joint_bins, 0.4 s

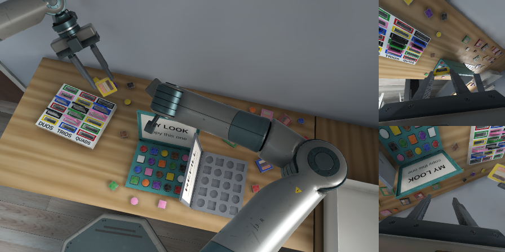R joints 92 45 -97 120 -119 73 -68, 639 -183 230, 47 9 -88, 45 83 32, 70. L joints 86 20 -87 62 123 -88 69, 663 40 243, -38 -46 -80, 53 -82 22, 51. Torso joints 712. Camera 251 -254 978, 38 -2 -93, 14 -99 7

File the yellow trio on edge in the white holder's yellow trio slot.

126 127 116 76 166 114 37 139 134 142 113 157 100 142 97 90 128
